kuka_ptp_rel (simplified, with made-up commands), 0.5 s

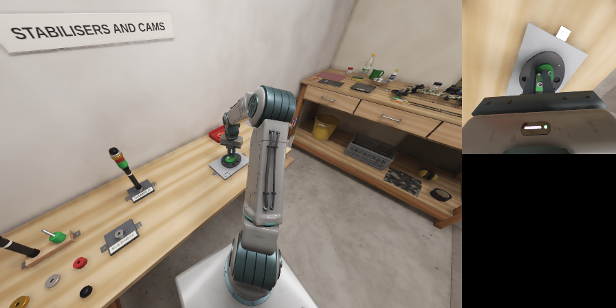R joints 43 36 26 97 -19 52 -142, 544 -216 51, -1 1 -100, -74 -67 0, 12. Torso joints 448. Base. Camera -4 108 645, 63 -37 -68, -51 -86 0

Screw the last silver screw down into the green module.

PTP_REL {A1 -2.98, A2 -0.83, A3 -4.33, A4 -0.03, A5 3.46, A6 -0.59, A7 15.16}
GRIP(0.2)
